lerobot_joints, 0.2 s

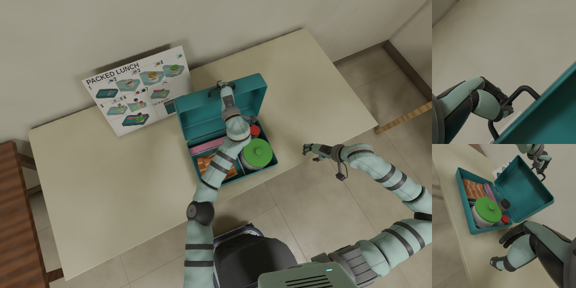R joints -4 95 23 121 115 -67 20, 440 -357 951, -1 0 -100, 86 51 -1, 30, tips 13 18 105, 17 60 106, 3 61 106. L joints 95 3 -36 47 -8 -62 85, 774 -85 1100, 81 -1 -58, -58 1 -82, 0, tips 13 -33 103, 17 -43 105, 4 -41 104. Torso joints 173. Base. Camera 358 129 1823, 28 -16 -95, -35 -93 5
{"right_j1.pos": -3.6, "right_j2.pos": 94.6, "right_j3.pos": 23.3, "right_j4.pos": 121.1, "right_j5.pos": 115.2, "right_j6.pos": -67.2, "right_j7.pos": 20.0, "right_grip.pos": 37, "right_thumb_x.pos": 13.0, "right_thumb_y.pos": 17.7, "right_thumb_z.pos": 104.7, "right_index_x.pos": 17.3, "right_index_y.pos": 60.2, "right_index_z.pos": 105.7, "right_middle_x.pos": 3.3, "right_middle_y.pos": 60.6, "right_middle_z.pos": 105.6, "left_j1.pos": 94.9, "left_j2.pos": 3.3, "left_j3.pos": -36.3, "left_j4.pos": 46.9, "left_j5.pos": -8.0, "left_j6.pos": -61.6, "left_j7.pos": 85.0, "left_grip.pos": 0, "left_thumb_x.pos": 12.8, "left_thumb_y.pos": -32.6, "left_thumb_z.pos": 103.5, "left_index_x.pos": 17.0, "left_index_y.pos": -42.9, "left_index_z.pos": 104.7, "left_middle_x.pos": 3.9, "left_middle_y.pos": -40.9, "left_middle_z.pos": 104.4, "t1.pos": 172.8, "forward.pos": 0.0, "left.pos": 0.0, "turn_left.pos": 0.0}

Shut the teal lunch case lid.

{"right_j1.pos": -3.6, "right_j2.pos": 94.6, "right_j3.pos": 23.3, "right_j4.pos": 121.1, "right_j5.pos": 115.2, "right_j6.pos": -67.2, "right_j7.pos": 20.0, "right_grip.pos": 37, "right_thumb_x.pos": 13.0, "right_thumb_y.pos": 17.0, "right_thumb_z.pos": 104.5, "right_index_x.pos": 17.3, "right_index_y.pos": 60.1, "right_index_z.pos": 105.8, "right_middle_x.pos": 3.3, "right_middle_y.pos": 60.7, "right_middle_z.pos": 105.6, "left_j1.pos": 90.2, "left_j2.pos": 6.1, "left_j3.pos": -35.4, "left_j4.pos": 60.7, "left_j5.pos": -1.7, "left_j6.pos": -68.3, "left_j7.pos": 80.1, "left_grip.pos": 0, "left_thumb_x.pos": 13.7, "left_thumb_y.pos": -40.4, "left_thumb_z.pos": 100.8, "left_index_x.pos": 16.7, "left_index_y.pos": -38.3, "left_index_z.pos": 103.0, "left_middle_x.pos": 4.0, "left_middle_y.pos": -39.1, "left_middle_z.pos": 103.5, "t1.pos": 173.1, "forward.pos": 0.0, "left.pos": -0.1, "turn_left.pos": 0.0}
